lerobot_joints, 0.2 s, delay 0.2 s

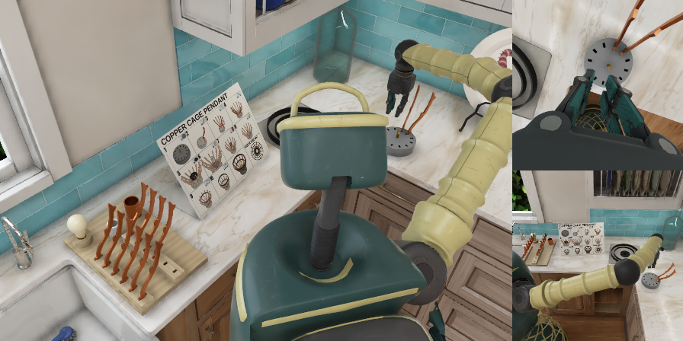R joints 133 50 28 76 -60 -72 57, 821 -600 178, 4 -5 -100, -76 -65 0, 22. Torso joints 674. Base. Camera -445 258 1143, 72 -19 -66, -24 -97 1
{"j1.pos": 133.4, "j2.pos": 50.0, "j3.pos": 27.9, "j4.pos": 75.8, "j5.pos": -59.9, "j6.pos": -72.0, "j7.pos": 56.7, "grip.pos": 20, "t1.pos": 673.8, "forward.pos": 0.0, "left.pos": 0.0, "turn_left.pos": 0.0}

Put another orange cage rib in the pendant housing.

{"j1.pos": 140.5, "j2.pos": 48.9, "j3.pos": 27.1, "j4.pos": 90.5, "j5.pos": -60.4, "j6.pos": -71.6, "j7.pos": 69.6, "grip.pos": 20, "t1.pos": 674.0, "forward.pos": -0.1, "left.pos": 0.0, "turn_left.pos": 0.0}
